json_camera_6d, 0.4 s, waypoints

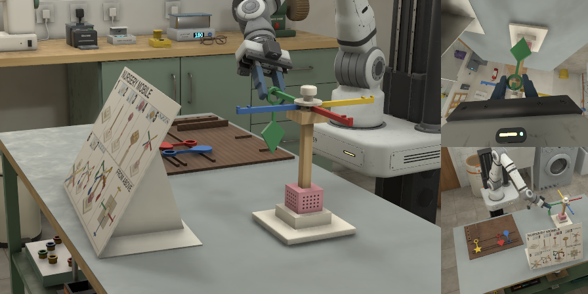R 105 -107 1494, 14 80 -58, 87 17 45, 34. Base. Camera 1338, 1 -96 -27
{"arm": {"position": [0.105, -0.107, 1.494], "rotation": [-0.464, 0.568, 0.680, 0.874, 0.172, 0.454], "gripper": 0.034}, "base": [0.000, 0.000, 0.000]}

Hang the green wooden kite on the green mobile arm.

{"arm": {"position": [0.105, -0.113, 1.493], "rotation": [-0.454, 0.564, 0.689, 0.878, 0.154, 0.452], "gripper": 0.025}, "base": [0.000, 0.000, 0.000]}
